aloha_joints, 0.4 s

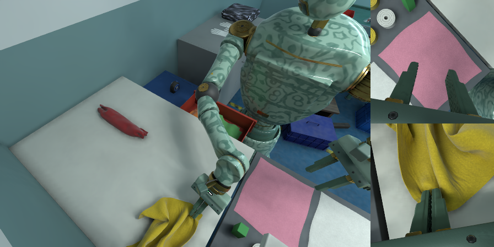R joints 85 -1 -73 55 50 -85 91, 743 -13 800, 66 -10 -74, -13 -99 1, 2. L joints 117 60 -83 121 123 -93 37, 511 199 981, 31 -28 -91, -79 -60 -8, 40. Torso joints 190. Base. Camera 854 4 1405, -50 -34 -79, -61 79 4
[2.050, 1.040, -1.455, 2.112, 2.154, -1.628, 0.653, 0.36, 1.475, -0.022, -1.278, 0.959, 0.869, -1.490, 1.583, 0.02, 0.190, 0.000, 0.000, 0.000]

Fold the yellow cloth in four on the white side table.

[2.050, 1.039, -1.456, 2.112, 2.153, -1.628, 0.654, 0.36, 1.380, 0.109, -1.232, 1.335, 0.964, -1.761, 1.723, 0.03, 0.190, 0.000, 0.000, 0.000]
